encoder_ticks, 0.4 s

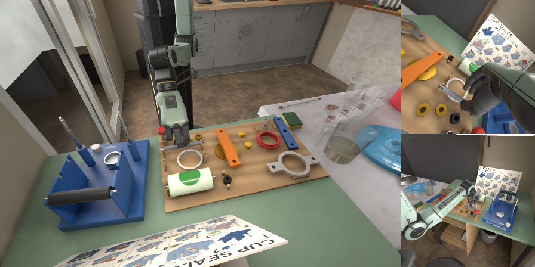R joints 47 -3 111 13 -74 -21, 442 -293 868, 0 0 -100, 90 -43 0, 27, tips 19 33 148, 31 80 150, 8 79 150, -13 49 80. Torso joints 720. Camera 851 -519 1328, -57 44 -69, 62 79 -1
2581,2015,3313,2200,1211,1807,27,19,33,148,31,80,150,8,79,150,-13,49,80,720

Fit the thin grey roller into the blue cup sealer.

2581,2011,3278,2204,1249,1796,27,20,33,148,31,80,150,8,79,150,-13,49,80,720
